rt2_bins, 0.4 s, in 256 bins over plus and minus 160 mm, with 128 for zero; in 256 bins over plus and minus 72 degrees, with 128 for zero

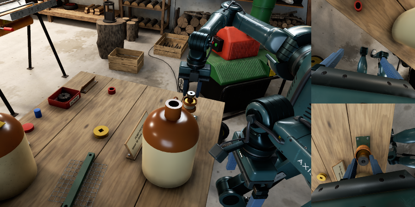R 378 -254 151, 0 -1 -100, -97 23 0, 37. L 358 201 200, 0 0 -100, 0 -100 0, 110. Base. Camera 589 525 665, -8 -81 -58, -100 6 4

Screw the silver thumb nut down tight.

0 128 128 128 128 129 208 169 128 128 128 128 128 128 0 128 128 128
